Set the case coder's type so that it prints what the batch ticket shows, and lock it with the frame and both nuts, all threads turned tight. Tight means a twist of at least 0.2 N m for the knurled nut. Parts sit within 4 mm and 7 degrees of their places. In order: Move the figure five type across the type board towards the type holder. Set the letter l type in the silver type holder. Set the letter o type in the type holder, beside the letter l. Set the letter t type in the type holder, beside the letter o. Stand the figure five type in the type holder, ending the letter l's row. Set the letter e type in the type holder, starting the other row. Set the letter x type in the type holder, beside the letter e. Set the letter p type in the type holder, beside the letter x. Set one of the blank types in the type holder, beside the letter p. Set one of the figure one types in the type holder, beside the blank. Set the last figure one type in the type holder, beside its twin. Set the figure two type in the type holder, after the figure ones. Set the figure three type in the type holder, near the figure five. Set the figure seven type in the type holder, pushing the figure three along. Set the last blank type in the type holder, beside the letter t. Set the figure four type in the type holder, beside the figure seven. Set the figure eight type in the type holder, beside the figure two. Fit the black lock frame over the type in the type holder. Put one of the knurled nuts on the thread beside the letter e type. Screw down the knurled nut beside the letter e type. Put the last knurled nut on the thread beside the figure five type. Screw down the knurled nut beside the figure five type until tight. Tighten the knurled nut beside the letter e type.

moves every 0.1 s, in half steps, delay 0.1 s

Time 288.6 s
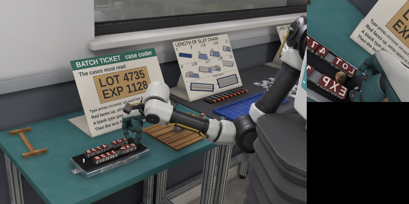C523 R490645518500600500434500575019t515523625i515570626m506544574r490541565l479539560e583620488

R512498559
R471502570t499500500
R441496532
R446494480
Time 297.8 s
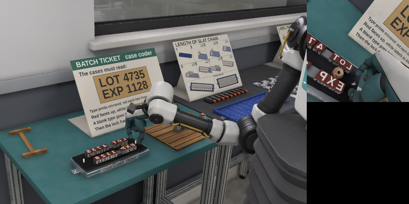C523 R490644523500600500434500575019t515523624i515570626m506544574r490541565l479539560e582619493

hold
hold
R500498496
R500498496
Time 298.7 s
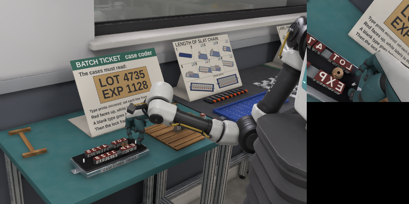C523 R490645522500600500434500575019t515523624i515570626m506544574r490541565l479539560e582619492

R530494476
R538496518
R510498558
R470500568
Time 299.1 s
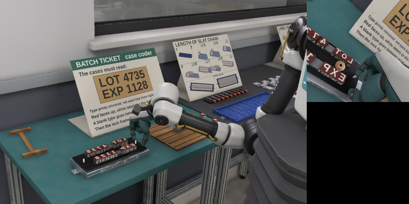C523 R494645523500600500434500575019t515523624i515571626m506544574r490541565l479539560e586621493

R441496532
R446496480
R488496436
R530496424
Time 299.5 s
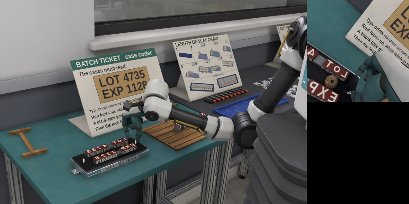C523 R486644524500600500434500575021t510522624i515570626m506544574r490541565l479539560e578618493

R559500462t507502500
R557498515t502501500
R514498560t500501500
R470500568
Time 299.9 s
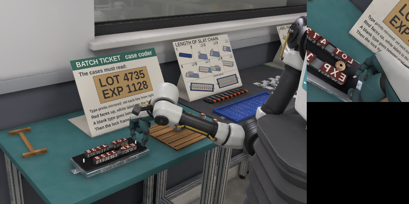C523 R494645523500600500434500575019t516523624i515571626m506544574r490541565l479539560e586621493

R439496531t499500500
R446496480
R488496434
R532496422t508501501
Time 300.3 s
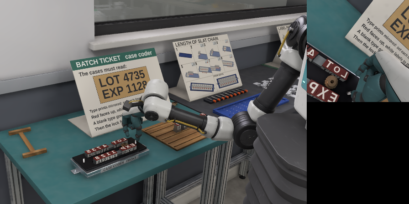C523 R486644524500600500434500575019t508523624i515570626m506544574r490541565l479539560e578618493

R560502460t509501501
R557498515t502500500
R514498560
R470500568t499500500
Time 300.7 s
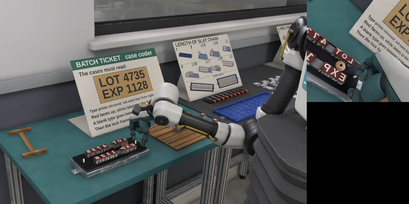C523 R494645523500600500434500575019t516523624i515571626m506544574r490541565l479539560e586621493

R439496531t499500500
R446496480
R488496434
R532496422
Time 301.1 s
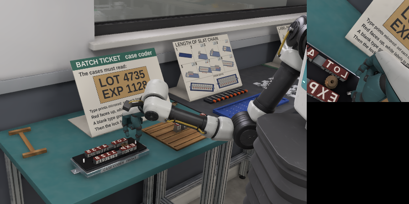C523 R486644524500600500434500575021t508522624i515570626m506544574r490541565l479539560e578618493

R560500460t509502501
R557498515t502501500
R512498559
R469502569
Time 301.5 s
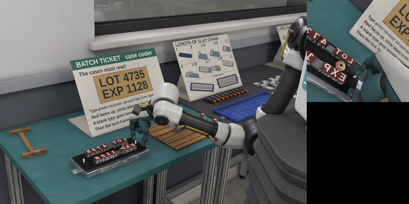C523 R494645523500600500434500575019t516524625i515571626m506544574r490541565l479539560e586621493

R439496533t499500500
R446494480
R488494434
R532496422t508501501
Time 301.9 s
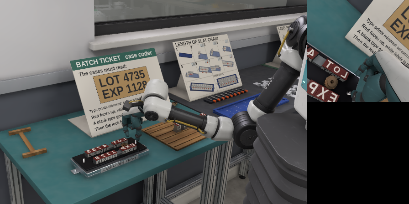C523 R486644525500600500434500575018t507525624i515570626m506544574r490541565l479539560e578618493

R561504458t510499501
R557498515t502500500
R514496560
R470500568
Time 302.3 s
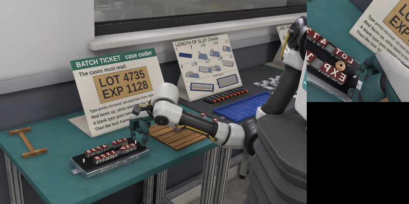C523 R494644523500600500434500575019t516524625i515571626m506544574r490541565l479539560e586621493

R439496531t499500500
R444496479
R488496434
R532496422t508501500
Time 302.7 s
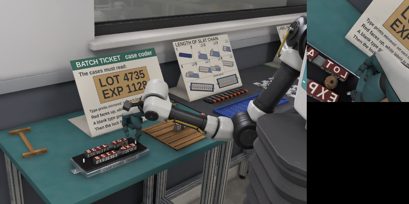C523 R485643525500600500434500575017t508525624i515570626m506544574r490541565l479539560e578618493

R561504458t510498501
R555498514t502499500
R513498557
R474500567
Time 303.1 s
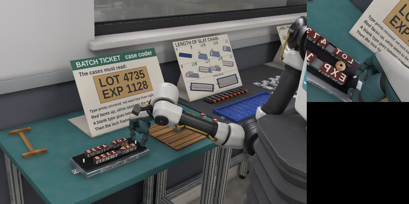C523 R494644523500600500434500575019t516523624i515571626m506544574r490541565l479539560e586621493

R463496526t499500500
R483496473
R500496454
hold
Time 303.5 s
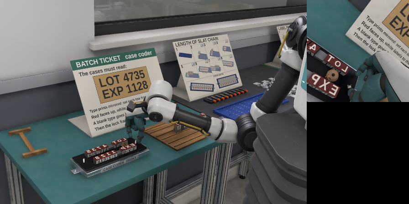C523 R489645524500600500434500575019t515523624i515570626m506544574r490541565l479539560e582619493

hold
hold
hold
hold
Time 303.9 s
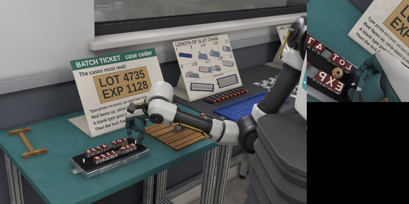C523 R490644523500600500434500575019t515523624i515570626m506544574r490541565l479539560e582619493

R503498471
R511496453
R529496473
R538496518
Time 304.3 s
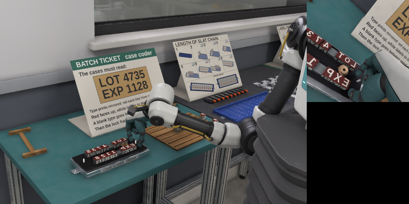C523 R491644518500600500434500575019t515523624i515570626m506544574r490541565l479539560e584620488

R510498558
R470502568
R441496532
R443496481
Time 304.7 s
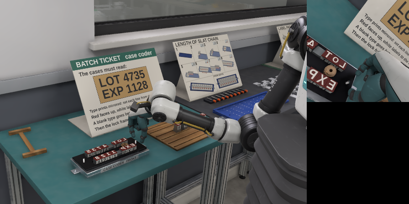C523 R488645529500600500434500576019t515523624i515570626m506544574r490541565l479539560e581619498

R488496436
R532496422
R560500460t507503500
R557498515t502501500
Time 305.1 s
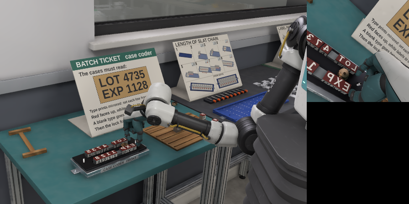C523 R491645518500600500434500575019t515523624i515570626m506544574r490541565l479539560e583620488

R512496559t500501500
R471500570
R440496534
R446496480
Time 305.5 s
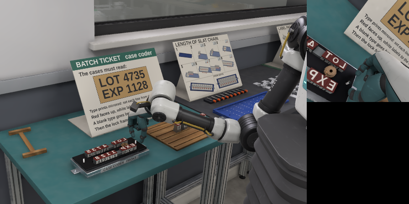C523 R489645529500600500434500576018t515524624i515570626m506544574r490541565l479539560e581619498

R488494434
R530494422t509501501
R559500462
R557498515t502501500
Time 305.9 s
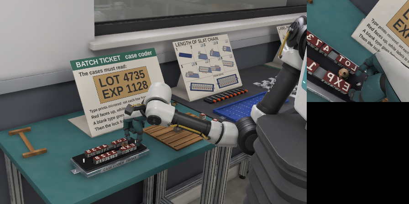C523 R491644518500600500434500575019t516523625i515570626m506544574r490541565l479539560e583620488

R514498560
R469502569t499500500
R439496533
R444496479
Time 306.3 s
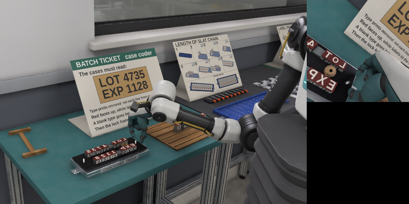C523 R488645529500600500434500576019t515524625i515570626m506544574r490541565l479539560e581619498

R488496434
R532496422t509502500
R560500460t509503500
R557498515t502501500
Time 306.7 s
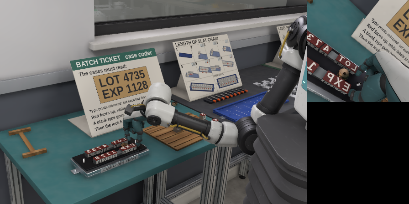C523 R491645517500600500434500575019t516524624i515570626m506544574r490541565l479539560e583620488

R514496560
R471500570t499500500
R441496532t499500500
R445496481
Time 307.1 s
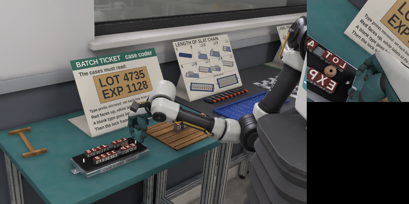C523 R488645529500600500434500576019t515524625i515570626m506544574r490541565l479539560e581619498

R488496436
R530496422t508502500
R560500460t507503500
R557498515t502501500
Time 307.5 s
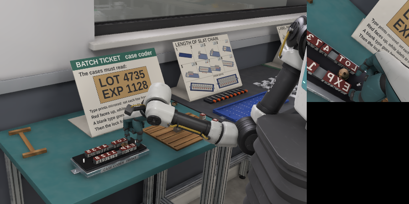C523 R491645517500600500434500575019t515523624i515570626m506544574r490541565l479539560e583620488

R514496560t500500501
R471500570t499500500
R439496531
R444496479
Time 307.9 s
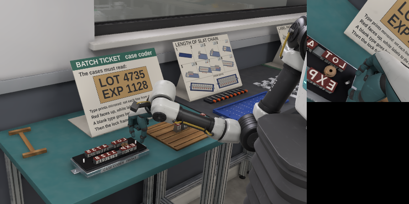C523 R488645529500600500434500576019t515524625i515570626m506544574r490541565l479539560e581619498

R488496434
R532496424t509501501
R560500460
R557498515
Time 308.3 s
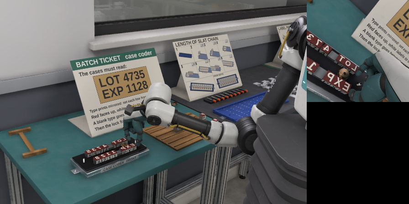C523 R491644518500600500434500575019t515523625i515570626m506544574r490541565l479539560e583620488

R514498560
R475502570t499500500
R463496526
R481494473
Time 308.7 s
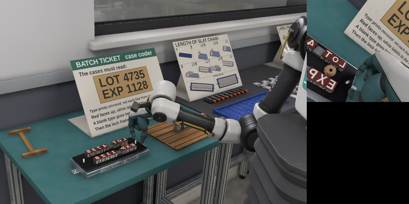C523 R490645528500600500434500576019t515523625i515570626m506544574r490541565l479539560e582619497

R498494454
hold
hold
hold
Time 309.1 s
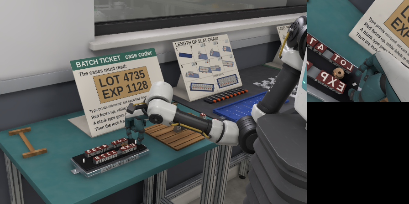C523 R489644522500600500434500575019t515523625i515570626m506544574r490541565l479539560e582619492

hold
hold
R504498474
R511498457
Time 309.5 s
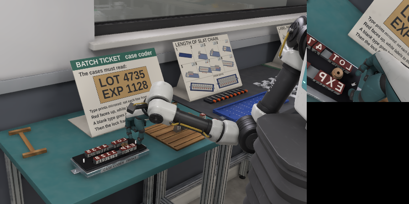C523 R489644522500600500434500575019t515523625i515570626m506544574r490541565l479539560e582619491

R530498476
R540496519
R508498558
R470500568
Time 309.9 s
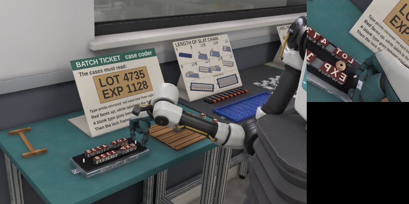C523 R494645523500600500434500575019t515523625i515571626m506544574r490541565l479539560e586621493

R441496532
R445496481
R488496436
R532494424t509503500
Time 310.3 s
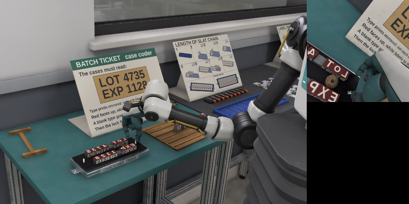C523 R486645524500600500434500575022t508521624i515570626m506544574r490541565l479539560e578618493

R560498460
R557498515t502501500
R512498559
R471500570t499500500
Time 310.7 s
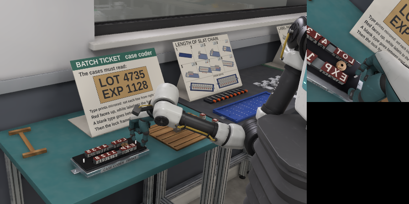C523 R494645523500600500434500575019t516523625i515571626m506544574r490541565l479539560e586621493

R441496532
R446496480
R488496434
R530496424t509501501
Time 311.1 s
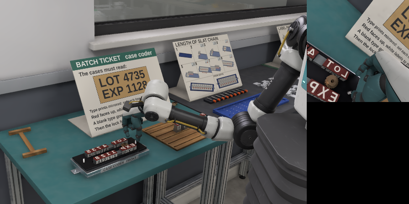C523 R486644524500600500434500575021t507522624i515570626m506544574r490541565l479539560e578618493

R558500459
R557498515t502501500
R514496560
R471500570
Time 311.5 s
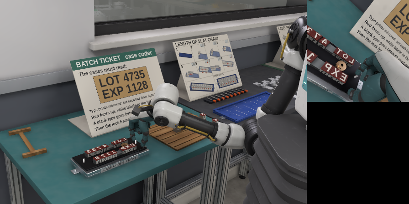C523 R494645523500600500434500575019t516524625i515571626m506544574r490541565l479539560e586621493

R439496531t499500500
R446496480
R488494434
R528494423t509501500
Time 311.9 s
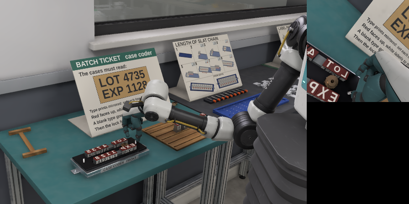C523 R486644524500600500434500575021t507522624i515570626m506544574r490541565l479539560e578618493

R532498464t511502500
R514498519t502501500
R500498537
R498498521
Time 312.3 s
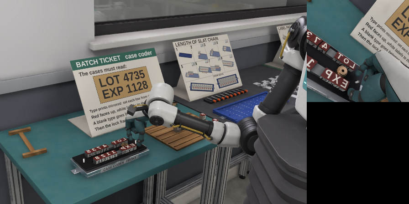C523 R490645522500600500434500575019t516524624i515570626m506544574r490541565l479539560e582619492

Rt499500500
hold
hold
hold
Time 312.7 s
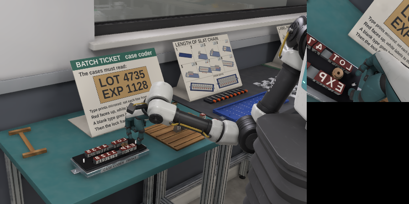C523 R489645523500600500434500575019t515524624i515570626m506544574r490541565l479539560e582619492

R503478499500498500500t500498500i500502500
R500462500499492502500
R497462497496478505500i500501500
R496476494492464508500
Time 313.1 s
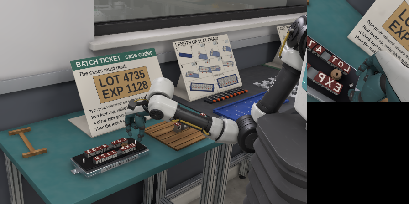C523 R489640523499600499430500571021t515522624i515572626m506544574r490541565l479539560e581619494

R495488491490454509500
R495492491487450510500
R492496492485448509500
R492498492484450506500
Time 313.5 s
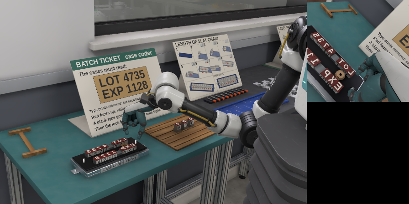C523 R487639521495599490411500545021t515522624i515572626m506544574r490541565l479539560e586619505

R492498492484450506500
R490496492483448504500
R490496492483448504500
R488496493484448502500
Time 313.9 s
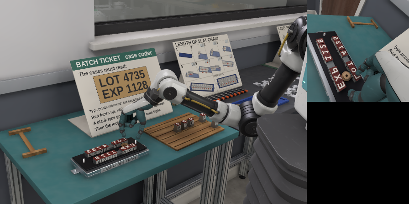C523 R486639519498598478401500512021t515522624i515572626m506544574r490541565l479539560e587615520

R490498492483450499500
R488498493483450499500
R488498493484450498500
R488496493484450498500
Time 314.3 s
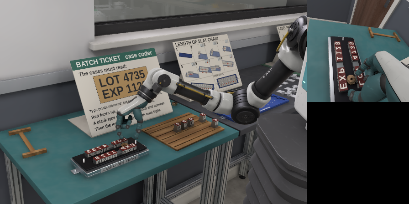C523 R484639518507595469402500478021t515522624i515572626m506544574r490541565l479539560e581609528

R489496491484450496500
R489496491485452494500
R489498491488456493500
R490500492490462494500
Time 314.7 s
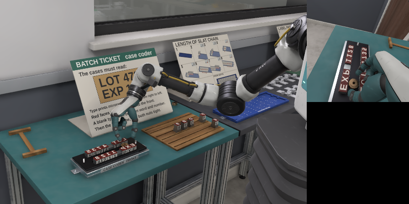C523 R482639516522591464414500448021t515522624i515572626m506544574r490541565l479539560e567602528

R494504493493470495500
R497504492495478496500
R500502496496486498500
R502498496498494499500
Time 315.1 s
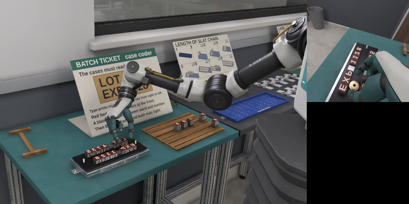C523 R481640515531588464424500435021t515522624i515572626m506544574r490541565l479539560e558597524

hold
hold
hold
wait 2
R501502498
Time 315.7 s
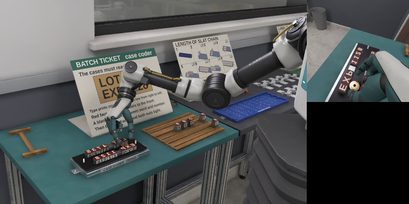C523 R481640515531588464425500434021t515522624i515572626m506544574r490541565l479539560e558596524

R501506498
R503508499
R503508499
R503510499
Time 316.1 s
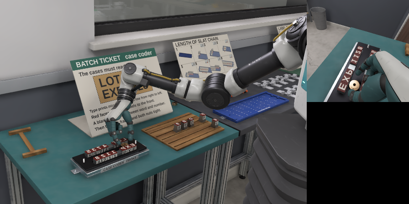C523 R481642516531588464424500434021t515522624i515572626m506544574r490541565l479539560e557596524

R501508498
R503508499
R503506499
R503504497
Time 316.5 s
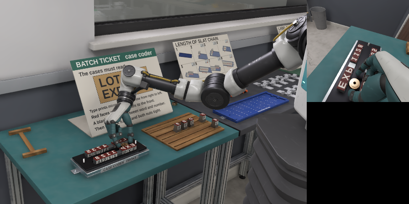C523 R481645516531588464425500434021t515522624i515572626m506544574r490541565l479539560e557596523

R503502497
R503502499
hold
R501498498
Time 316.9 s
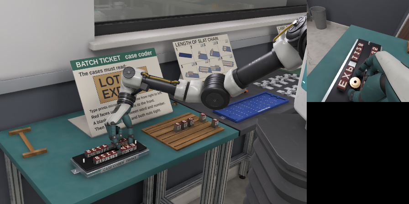C523 R481646516531588464424500434021t516522624i515572626m506544574r490541565l479539560e557596523

Rt499500500
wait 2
R503498497t499505500i500494500
R505500498
Rt499505500i500494500
